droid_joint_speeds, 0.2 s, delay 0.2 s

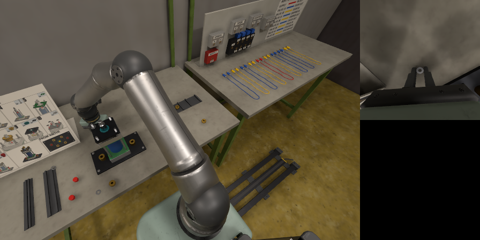R joints -2 49 27 89 -28 49 70, 585 205 12, 1 0 -100, -49 -87 0, 19. Torso joints 534. Base. Camera -3 110 679, 53 -33 -78, -53 -85 0

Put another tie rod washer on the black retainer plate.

[0.03, -0.11, 0.04, -0.01, 0.06, 0.12, -0.05, 0.86, 0.000, 0.000, 0.000, 0.00]
